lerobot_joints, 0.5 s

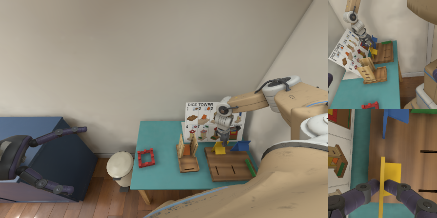R joints 57 59 -107 78 -54 -19 -41, 248 -545 161, -12 -26 -96, -88 47 -1, 3, tips 0 -11 146, 0 9 147. L joints 57 37 -39 102 -81 31 121, 321 82 538, -29 -86 -43, -89 41 -22, 126, tips 0 75 146, 0 -74 147. Torso joints 752. Base. Camera 85 -42 862, 60 -35 -72, -50 -86 0
{"right_j1.pos": 57.0, "right_j2.pos": 59.2, "right_j3.pos": -106.7, "right_j4.pos": 77.6, "right_j5.pos": -54.4, "right_j6.pos": -19.4, "right_j7.pos": -41.3, "right_grip.pos": 2, "right_thumb_x.pos": 0.0, "right_thumb_y.pos": -10.6, "right_thumb_z.pos": 146.1, "right_index_x.pos": 0.0, "right_index_y.pos": 8.6, "right_index_z.pos": 147.3, "left_j1.pos": 57.3, "left_j2.pos": 37.4, "left_j3.pos": -38.9, "left_j4.pos": 102.2, "left_j5.pos": -81.1, "left_j6.pos": 30.8, "left_j7.pos": 121.5, "left_grip.pos": 100, "left_thumb_x.pos": 0.0, "left_thumb_y.pos": 74.6, "left_thumb_z.pos": 146.0, "left_index_x.pos": 0.0, "left_index_y.pos": -74.1, "left_index_z.pos": 146.5, "t1.pos": 752.2, "forward.pos": 0.0, "left.pos": 0.0, "turn_left.pos": 0.0}

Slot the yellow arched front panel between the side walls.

{"right_j1.pos": 63.0, "right_j2.pos": 69.1, "right_j3.pos": -101.1, "right_j4.pos": 90.7, "right_j5.pos": -64.4, "right_j6.pos": -20.1, "right_j7.pos": -26.1, "right_grip.pos": 0, "right_thumb_x.pos": 0.0, "right_thumb_y.pos": 4.5, "right_thumb_z.pos": 138.9, "right_index_x.pos": 0.0, "right_index_y.pos": -13.3, "right_index_z.pos": 135.3, "left_j1.pos": 57.2, "left_j2.pos": 37.4, "left_j3.pos": -38.9, "left_j4.pos": 102.2, "left_j5.pos": -81.1, "left_j6.pos": 30.8, "left_j7.pos": 121.5, "left_grip.pos": 100, "left_thumb_x.pos": 0.0, "left_thumb_y.pos": 74.6, "left_thumb_z.pos": 146.0, "left_index_x.pos": 0.0, "left_index_y.pos": -74.1, "left_index_z.pos": 146.5, "t1.pos": 752.2, "forward.pos": 0.0, "left.pos": 0.0, "turn_left.pos": 0.0}
